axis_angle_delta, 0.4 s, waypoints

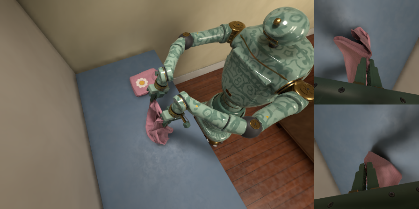R 686 -87 213, 38 1 -92, -92 -3 -38, 5. L 679 79 210, 38 2 -93, 93 3 38, 5. Base. Camera 810 319 971, -16 -43 -89, -92 38 -2

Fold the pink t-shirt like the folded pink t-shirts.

right position: -3.6 -0.1 -2.9; rotation: 0.03 -0.12 -0.99 0.9; gripper: 0.6
left position: -3.3 -0.1 -2.9; rotation: -0.07 0.06 -1.00 0.5; gripper: 0.0
base: 0.0 0.0 0.0
